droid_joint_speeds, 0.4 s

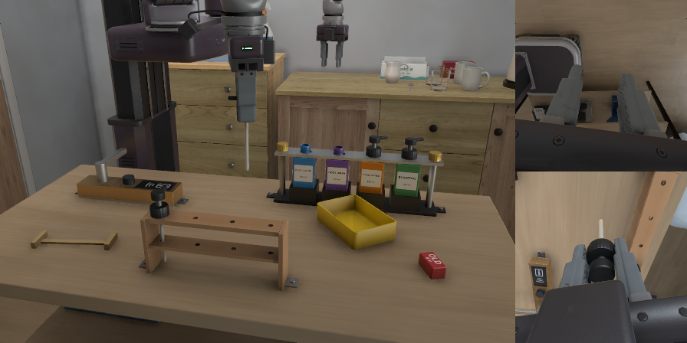R joints 50 28 28 85 0 39 -71, 333 -511 258, 0 0 -100, 37 -93 0, 29. L joints 30 24 36 99 0 21 -130, 365 367 202, 0 0 -100, 99 -17 0, 39. Torso joints 845. Base. Camera 555 -1223 453, -25 89 -38, 96 27 -2

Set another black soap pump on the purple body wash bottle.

[-0.51, -0.16, 0.08, 0.19, -0.02, -0.10, -1.52, 0.74, 0.00, 0.00, 0.00, 0.00, 0.00, 0.00, 0.00, 0.59, 0.000, 0.000, 0.000, 0.000]
